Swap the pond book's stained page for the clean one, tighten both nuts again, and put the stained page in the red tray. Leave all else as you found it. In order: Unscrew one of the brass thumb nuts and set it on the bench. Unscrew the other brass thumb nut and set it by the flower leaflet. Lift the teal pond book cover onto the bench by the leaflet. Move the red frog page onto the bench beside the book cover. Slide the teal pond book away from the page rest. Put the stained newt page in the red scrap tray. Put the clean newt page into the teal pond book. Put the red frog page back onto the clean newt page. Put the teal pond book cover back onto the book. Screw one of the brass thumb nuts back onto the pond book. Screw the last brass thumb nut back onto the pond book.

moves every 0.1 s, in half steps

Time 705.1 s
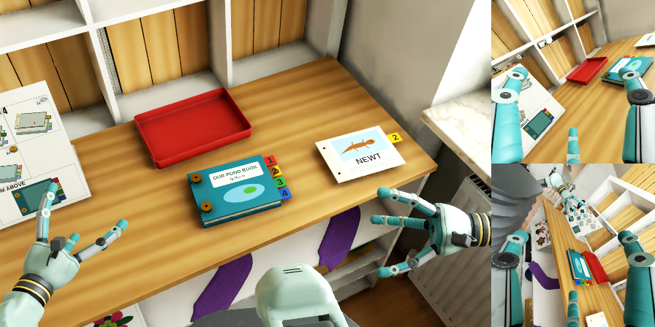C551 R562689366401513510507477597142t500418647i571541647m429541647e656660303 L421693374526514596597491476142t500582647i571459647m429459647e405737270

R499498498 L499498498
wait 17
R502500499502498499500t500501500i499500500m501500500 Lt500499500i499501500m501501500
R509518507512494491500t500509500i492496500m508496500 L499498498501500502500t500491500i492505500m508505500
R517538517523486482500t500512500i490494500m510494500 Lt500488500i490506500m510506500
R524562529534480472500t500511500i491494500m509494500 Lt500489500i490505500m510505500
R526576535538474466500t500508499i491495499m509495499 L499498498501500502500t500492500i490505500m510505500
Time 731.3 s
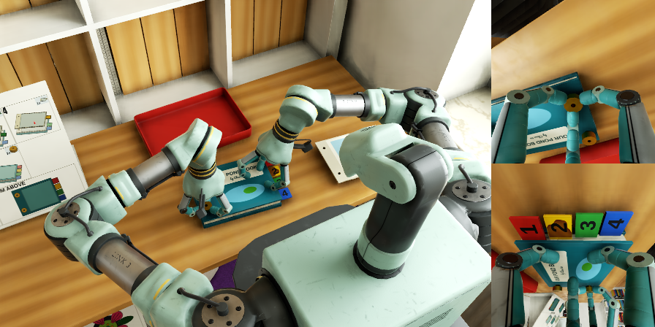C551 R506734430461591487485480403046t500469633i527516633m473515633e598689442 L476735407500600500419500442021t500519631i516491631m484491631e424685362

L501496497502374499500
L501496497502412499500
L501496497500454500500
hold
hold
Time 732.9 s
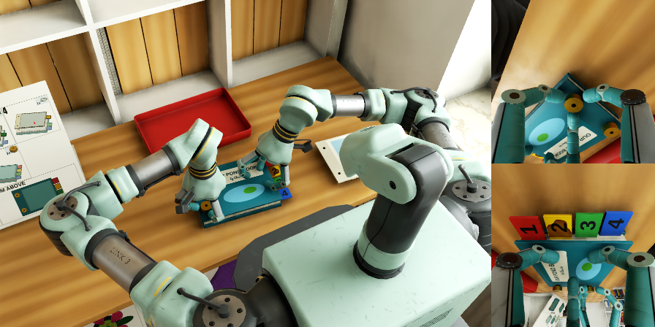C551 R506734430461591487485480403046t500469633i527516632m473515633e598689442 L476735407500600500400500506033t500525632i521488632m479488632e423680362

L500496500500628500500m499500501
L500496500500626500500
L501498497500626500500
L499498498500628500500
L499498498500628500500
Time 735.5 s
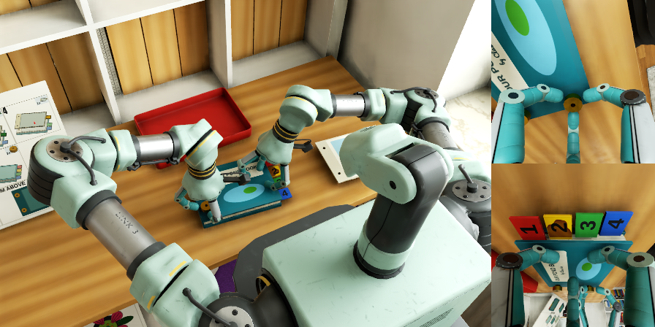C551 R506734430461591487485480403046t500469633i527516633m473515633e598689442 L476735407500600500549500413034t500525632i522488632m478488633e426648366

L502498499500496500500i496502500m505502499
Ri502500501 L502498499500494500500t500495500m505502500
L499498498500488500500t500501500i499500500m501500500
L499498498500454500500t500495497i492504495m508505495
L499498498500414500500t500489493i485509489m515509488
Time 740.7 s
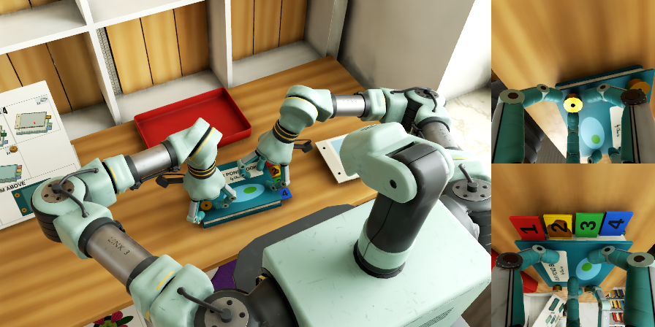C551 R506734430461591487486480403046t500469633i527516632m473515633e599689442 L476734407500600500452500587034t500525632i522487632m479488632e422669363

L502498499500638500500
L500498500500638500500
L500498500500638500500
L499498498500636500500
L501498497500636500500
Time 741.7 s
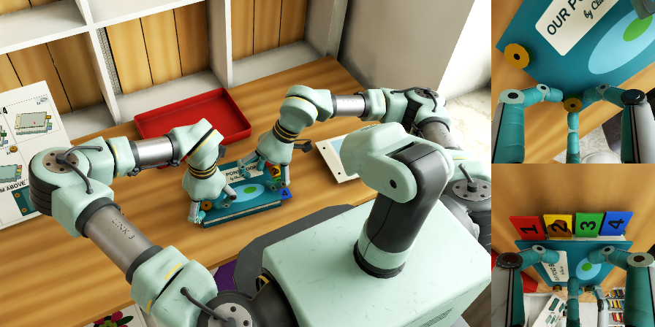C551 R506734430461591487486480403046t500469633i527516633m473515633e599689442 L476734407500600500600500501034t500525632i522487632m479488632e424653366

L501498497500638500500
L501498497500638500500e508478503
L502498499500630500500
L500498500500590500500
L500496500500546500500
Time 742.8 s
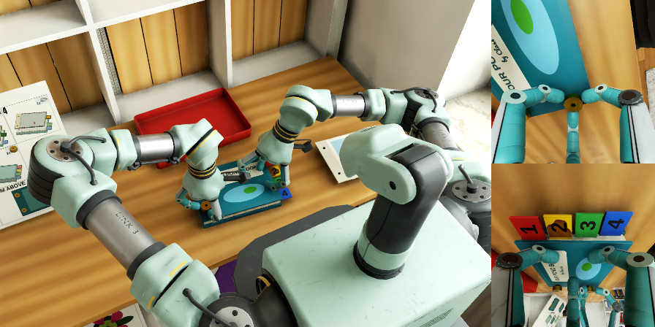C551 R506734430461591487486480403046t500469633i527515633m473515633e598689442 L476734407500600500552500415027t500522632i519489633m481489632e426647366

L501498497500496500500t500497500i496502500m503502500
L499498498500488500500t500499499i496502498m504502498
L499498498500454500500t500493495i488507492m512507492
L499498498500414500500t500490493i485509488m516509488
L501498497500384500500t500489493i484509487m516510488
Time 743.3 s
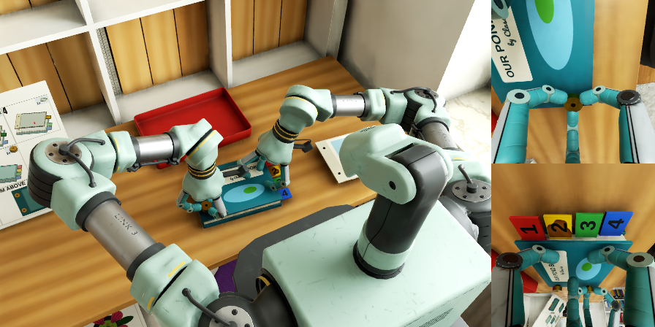C551 R506734430461591487486480403046t500469633i527515633m473515633e598689442 L476735407500600500577500436021t500519631i517492631m485490631e426649366

L502496499500374500500t500489493i482508486m516511487
Ri501500501 L502496499500372500500t500488492i481509485m516512486
L502496499500372500500t500487492i480509484m517512485
L502496499502372499500i479509484m518513485
L502496499502372499500t500488492i480508485m516512486
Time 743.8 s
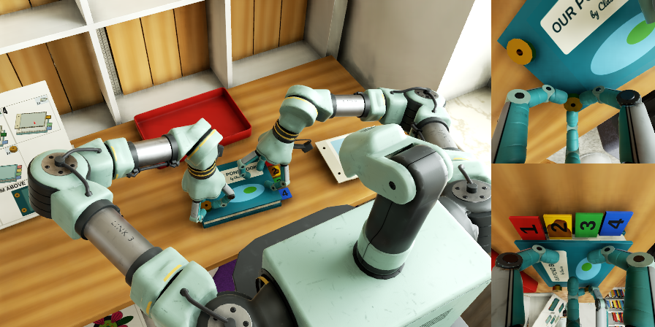C551 R506734430461591487486480403046t500469633i527515633m473515633e598689442 L476735407500600500596500526021t500519631i517492631m485490631e424655365

L502496499500372500500t500489493i482508486m515512487
L502496499500372500500t500490494i483507488m514511489
L502496499500372500500m513511489
L502496499501372502500t500491495i484506489m512511490
L500496500500372500500i484506490
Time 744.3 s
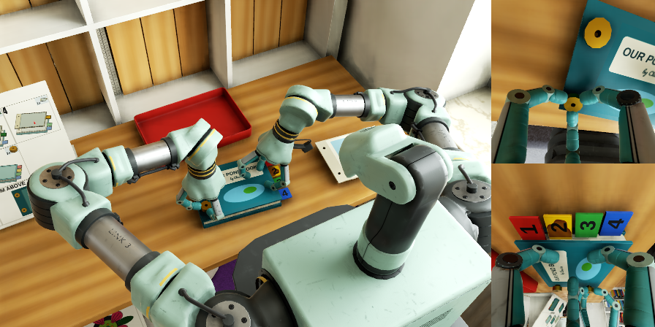C551 R506734430461591487486480403046t500469633i527515633m473515633e598689442 L476734407500600500542500591021t500519631i517492631m485490631e422662364

L500496500500372500500t500492495i485505490m511510491
L500496500500370500500
L502498499500370500500i486505491
L502498499500372500500
L502498499500372500500m510509491
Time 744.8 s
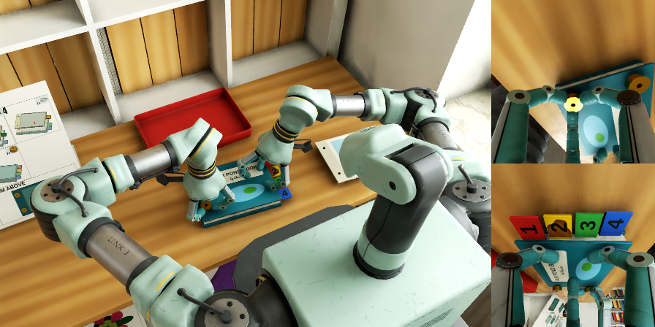C551 R506734430461591487486480403046t500469633i527515633m473515633e598689442 L476734407500600500449500586021t500519631i516492631m485490631e422669363

L502498499500372500500t500493496m510509492
L502498499500372500500i487504492
L502496499500372500500e505548496
L500496500500372500500
L500498500500372500500
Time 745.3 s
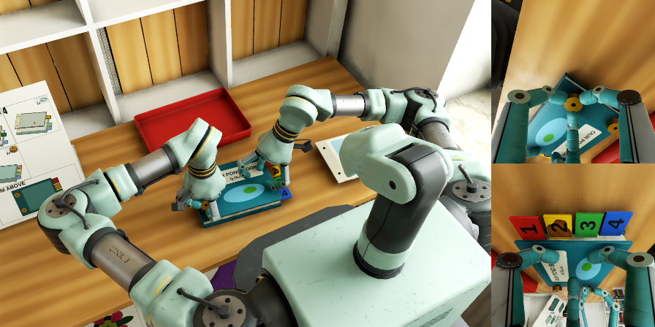C551 R506734430461591487486480403046t500469633i527515633m473515633e598689442 L476734407500600500400500507021t500519631i516491631m484491631e423678362

L499498498500372500500
L501498497500372500500
L501498497500372500500
L501498497500372500500
L501496497500380500500
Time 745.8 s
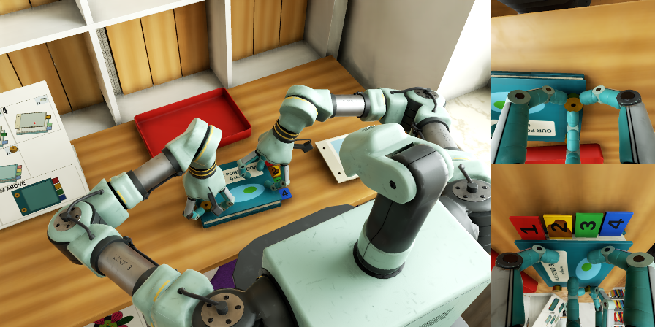C551 R506734430461591487486480403046t500469633i527516633m473515633e598689442 L476734407500600500437500422021t500519631i516491631m484491631e425687362

L501498497500416500500
L501498497500456500500
hold
Lm511510491
hold
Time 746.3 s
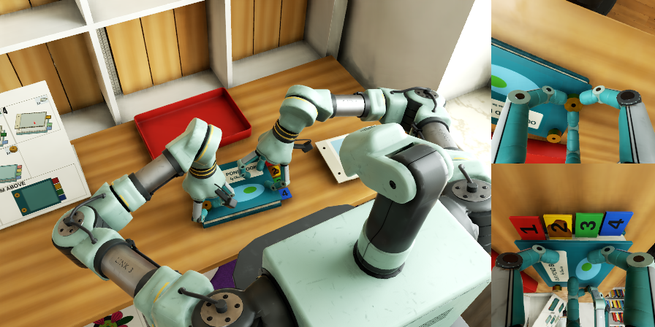C551 R506734430461591487486480403046t500469633i527516633m473515633e598689442 L476734407500600500471500404021t500519631i516491631m484491631e426690361

L501498497500502500500t500494497i490504494m509507494
Lt500498499i497502498m503503498
Ri501500500 L501498497500512500500t500501500i501500500m500499500
L499498498500550500500t500502500i502499500m499499500
L499498498500592500500t500504500i503498500m498498500
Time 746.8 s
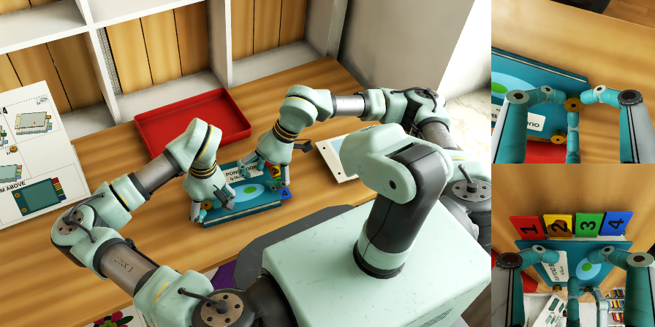C551 R506734430461591487486480403046t500469633i527516632m473515633e598689442 L476734407500600500456500410025t500521631i517490632m482490632e425690361

L499498498500624500500t500504500i503498500m497498500
L502498499500634500500
L502496499500636500500i502499500
L500496500500636500500t500501501i502499501
Ri501500501 L499496498500636500500m499499500
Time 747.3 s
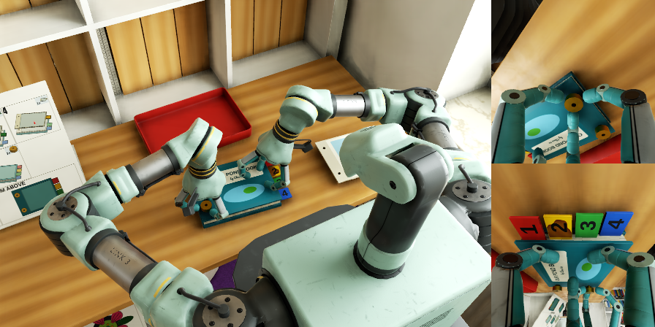C551 R506734430461591487486481403046t500469633i527516632m473515633e598689442 L476734407500600500401500489032t500525632i521488632m479488632e423680362

L499498498500636500500
L502498499500636500500
L500498500500636500500
L500498500500636500500i501500500
L499498498500638500500
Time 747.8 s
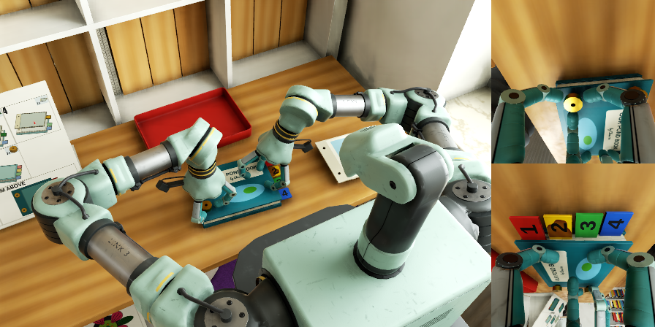C551 R506734430461591487486480403046t500469633i527516633m473515633e598689442 L476734407500600500439500579034t500525632i522488633m478487632e422671363

L501498497500638500500
L501496497500638500500
L502496499500636500500
L500496500500636500500
L500498500500636500500
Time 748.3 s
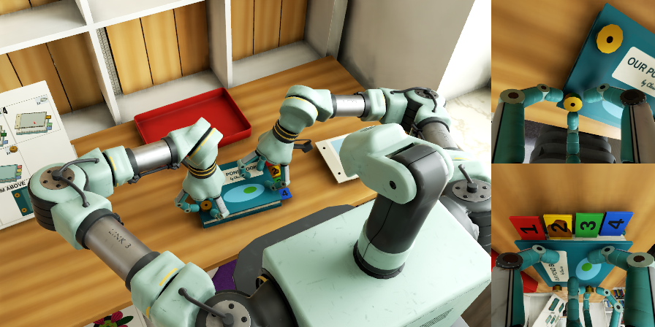C551 R506734430461591487486480403046t500469633i527516633m473515633e598689442 L476734407500600500537500593034t500525632i522488633m478487632e422662364

L499498498500636500500
L501498497500636500500
L501498497500636500500
L502498499500636500500
L500498500500638500500
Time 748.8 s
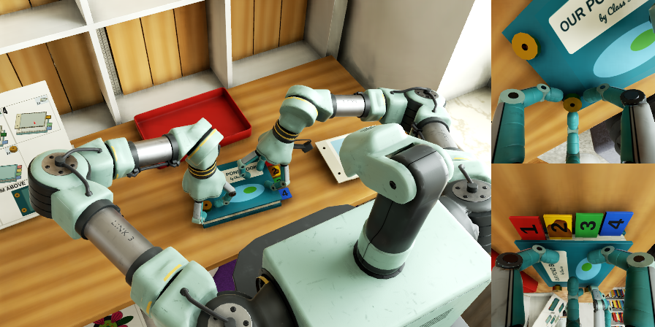C551 R506734430461591487486480403046t500469633i527516633m473515633e598689442 L476734407500600500599500517034t500525632i522488633m478487632e424655365

L500498500500638500500
L499498498500636500500
L501498497500636500500
L501496497500628500500
L501498497500592500500
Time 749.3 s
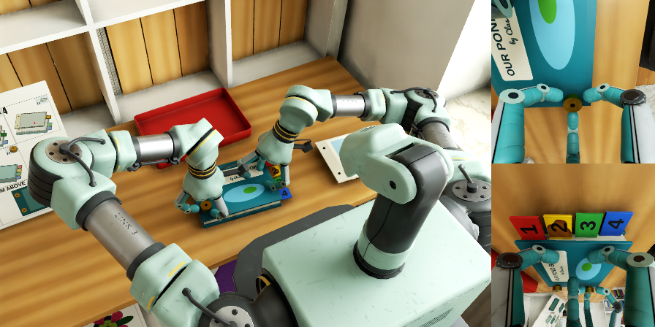C551 R506734430461591487486480403046t500469633i527516633m473515633e598689442 L476734407500600500567500425034t500525632i522488633m478487632e426648366

L500498500
hold
L500498500500502500500
hold
hold
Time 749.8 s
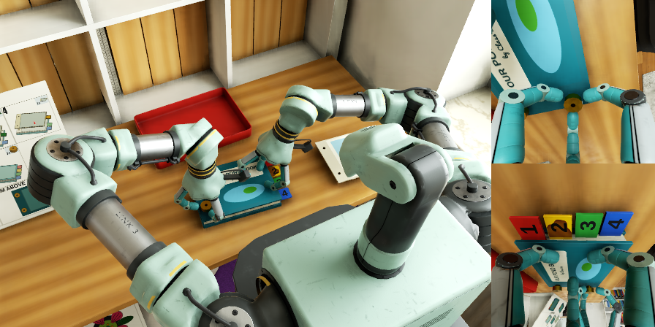C551 R506734430461591487486480403046t500469633i527516633m473515633e598689442 L476734407500600500557500418034t500525632i522488633m478487632e426647366

L501498497500498500500t500496500i496502500m503502500
L501498497500496500500t500495500
L501498497500494500500i495502500m504502500
L500498500500488500500t500497501i496502500m504502501
L500498500500450500500t500499499i496502498m503502499
L500498500500408500500t500491494i486508489m514508490
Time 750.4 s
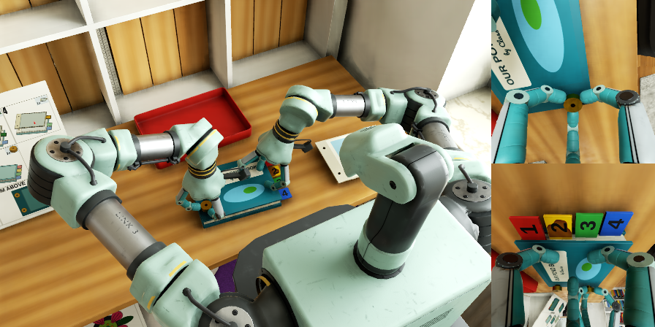C551 R506734430461591487486480403046t500469633i527516633m473515633e598689442 L476734407500600500564500424024t500520633i517490633m482489633e426648366

L499498498500376500500t500484488i478512481m521513481
Rt500498502 L501496497500366500500t500483488i477512480m522514480
L501494497502364499500t500485490i479511483m520513483
L501494497503364501500t500487492i481509486m517512486
L501494497501364502500t500489493i483508488m515511488
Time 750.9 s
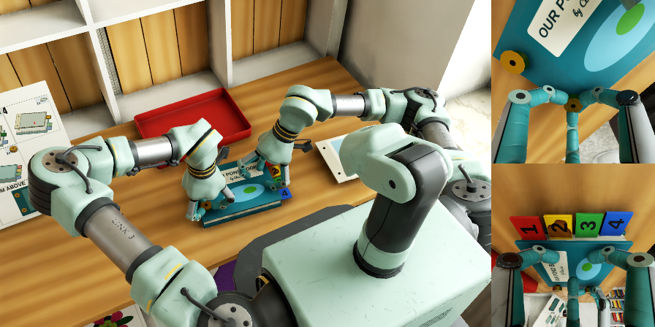C551 R506734430461591487486480403046t500470633i527516633m473515633e599689442 L476735407500600500599500510019t500518631i516492631m485490631e424654365

L501494497500364500500t500491494i484507490m513510490
L502494499500362500500t500492495i486506491m512509491
L502494499502364499500i487505492m511508492
Ri502499501 L502496499500364500500t500493496i488505493m510507493
L502496499500364500500t500494496i489504493m509507493
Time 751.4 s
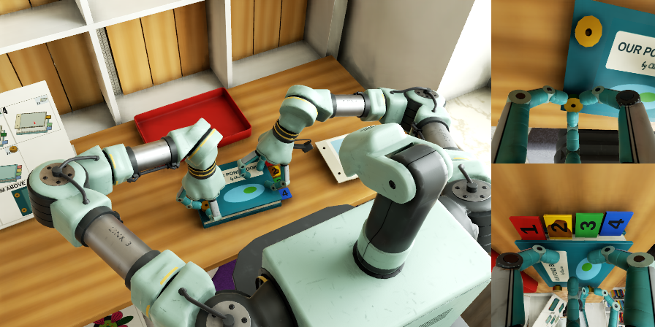C551 R506734430461591487486480403046t500470633i527516633m473515633e599689442 L476734407500600500543500590020t500518631i516492631m484490631e422661364

L502496499500364500500i490504494m508507494
Rt500497501i501499501 L502496499500364500500t500495496i491503494m507506494
L502496499500364500500t500495497i491503495
L502496499500362500500
L502496499501362502500t500494496i490504494m509507493
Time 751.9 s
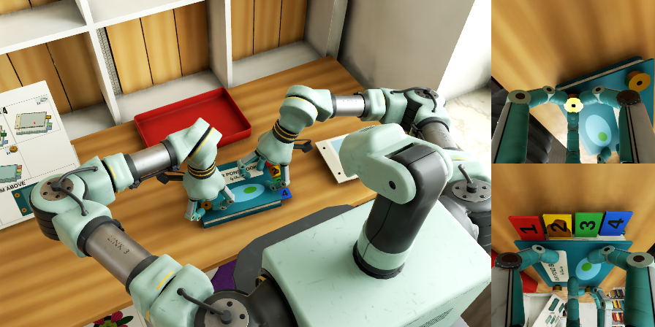C551 R506734430461591487486480403046t500469633i527515633m473515633e598689442 L476734407500600500454500589021t500519631i516492631m484491631e422669363

Rt500498502 L502496499501364502500
L502496499500364500500
L500496500500364500500t500493496i489505493m510507493e505550496
Ri501500501 L500496500500364500500
Rt500498502 L500498500500364500500t500492495m511507492
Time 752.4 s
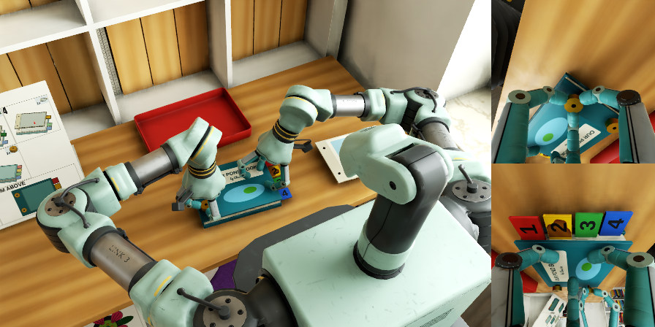C551 R506734430461591487486480403046t500469633i527515633m473515633e598689442 L476734407500600500400500496021t500519631i515491631m484491631e423679362

L500498500500364500500i489506493
L500498500500364500500
L502498499500364500500
L502498499500372500500m511508492
L501494497500410500500i488506492
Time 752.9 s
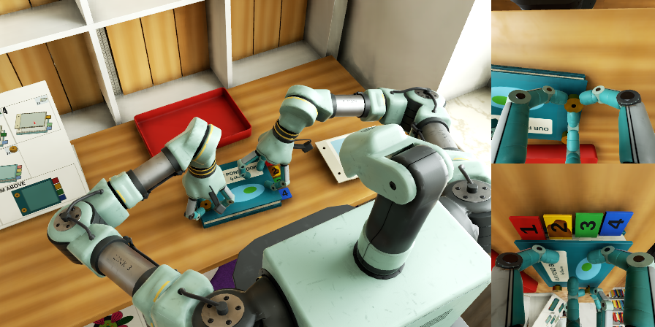C551 R506734430461591487486480403046t500469633i527515633m473515633e598689442 L476734407500600500443500418020t500519631i515492631m484491631e425688362

L499488498501454502500
Rt500498502i502500501 L499482498
L501476497500498500500
L501472497
L502468499
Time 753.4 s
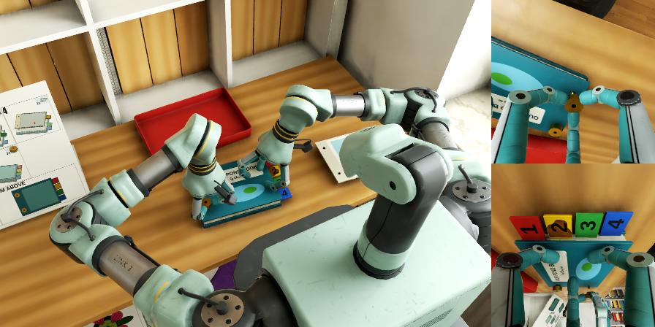C551 R506734430461591487486480403046t500469633i527516633m473515633e598689442 L476731407500600500471500404020t500519631i515491631m483492631e425687362

L500476500
hold
hold
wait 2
Li490507493m512506492
hold
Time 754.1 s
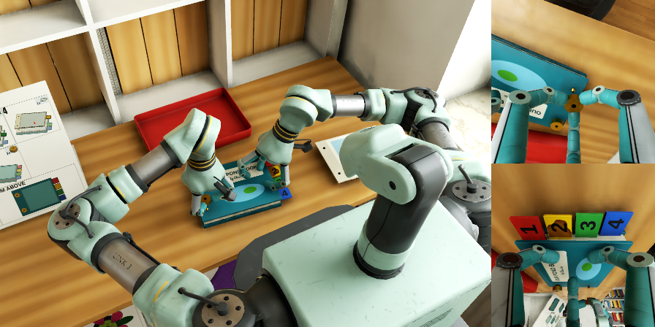C551 R506734430461591487486480403046t500469633i527516633m473515633e598689442 L476728407500600500470500404020t500519631i515491631m483492631e425686363

L500498500
hold
hold
hold
L484496504500536500500
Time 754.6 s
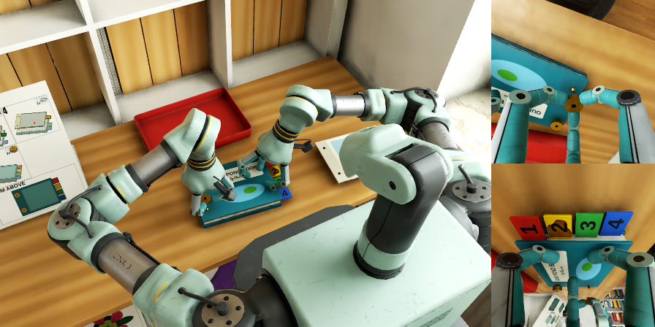C551 R506734430461591487486480403046t500469633i527516633m473515633e598689442 L476728407500600500470500405020t500519631i515492631m484492631e425686363

L465496509500574500500
L437496516501602502500
L420498520500608500500
L407498526500608500500
L403498527500610500500
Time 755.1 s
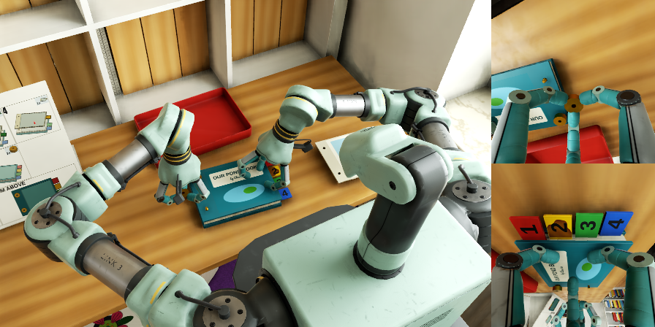C551 R506734430461591487486480403046t500470633i527516633m473515633e598689442 L463728411500600500418500443020t500519631i515492631m484492631e419677358

L403498527500610500500
L405502526500610500500
L417520524500610500500
L434540519503610501500
L459556512503610501500
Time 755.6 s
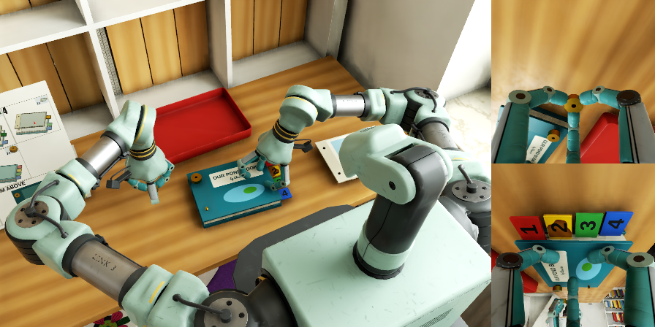C551 R506734430461591487485480403046t500470633i527516633m473515633e598689442 L443732417500600500405500530020t500519631i515492631m484492631e415670353

L483560505501610502500
L497552499501610502500
L502540499500610500500
L502526499500608500500
Rt500497502 L502518499500602500500
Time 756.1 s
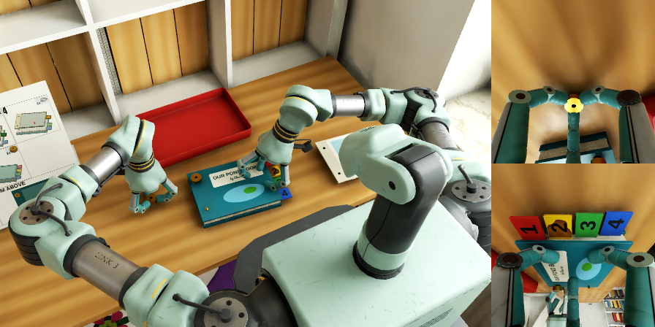C551 R506734430461591487485480403046t500469633i527516633m473515633e598689442 L441743418500600500457500590020t500519631i515492631m484492631e415671353

L502508499500572500500
hold
L499498498500510500500
hold
hold
L502498499500502500500t500493496i492505495m510504494
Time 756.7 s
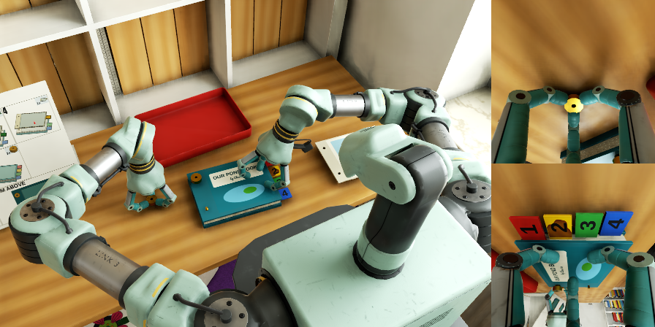C551 R506734430461591487485480403046t500469633i527515633m473515633e598689442 L441744417500600500480500598020t500519631i515492631m484492631e415670354

L502498499500504500500t500498499i497502499m504502499
Lt500501500i501500500m499500500
L502496499500510500500t500502500i501499500m498500500
L502488499500538500500t500503500i502499500m497499500
L502478499500574500500t500504500i503498500m497498500
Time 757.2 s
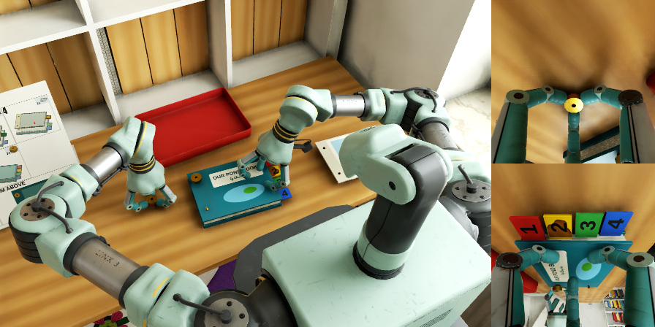C551 R506734430461591487485480403046t500469633i527515633m473515633e598689442 L441743417500600500488500599025t500521631i517491631m481491631e415670354

L502462499500600500500t500510500i510494500m491494500
L501454497500612500500t500508501i509495501m493495501
L502444499500616500500
L504444500500616500500t500502501i503498501m498498501
L517444504500616500500
